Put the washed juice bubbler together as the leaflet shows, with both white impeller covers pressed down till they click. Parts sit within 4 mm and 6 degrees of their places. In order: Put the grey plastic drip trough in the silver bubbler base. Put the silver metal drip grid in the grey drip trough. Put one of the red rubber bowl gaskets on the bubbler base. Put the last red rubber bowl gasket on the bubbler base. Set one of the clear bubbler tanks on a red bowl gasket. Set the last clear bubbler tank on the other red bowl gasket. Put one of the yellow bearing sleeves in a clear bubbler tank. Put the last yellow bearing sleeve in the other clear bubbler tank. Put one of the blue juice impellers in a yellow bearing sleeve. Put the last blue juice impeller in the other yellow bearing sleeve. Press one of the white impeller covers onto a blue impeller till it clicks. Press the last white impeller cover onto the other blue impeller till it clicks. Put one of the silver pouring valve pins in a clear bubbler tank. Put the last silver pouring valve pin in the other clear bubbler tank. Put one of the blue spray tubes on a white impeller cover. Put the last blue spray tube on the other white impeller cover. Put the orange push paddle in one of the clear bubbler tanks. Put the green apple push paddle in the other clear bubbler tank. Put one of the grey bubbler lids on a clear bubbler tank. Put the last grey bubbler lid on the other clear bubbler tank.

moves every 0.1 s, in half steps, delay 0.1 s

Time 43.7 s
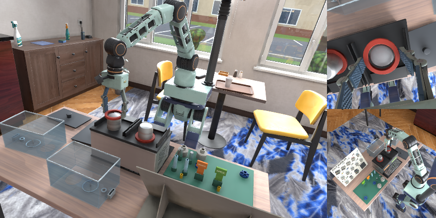C526 R461619462500600500408500538082e515511518

R500538500
R500548500500500500500
R501546498
R501538498
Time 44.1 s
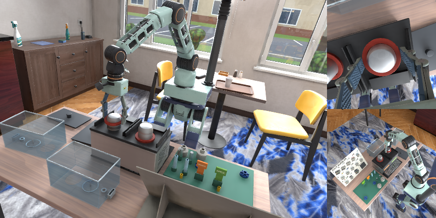C526 R460628462499600500408499538086e513514516

R501528498500500500508
R500522500
hold
R500504500
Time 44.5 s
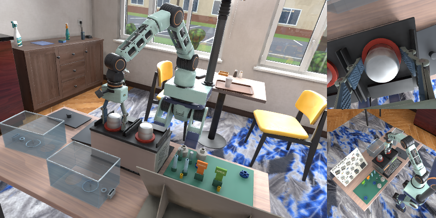C526 R460634462499600500408499538087e512516514

hold
R500500500500500500506
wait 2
R500500500500500500512
hold
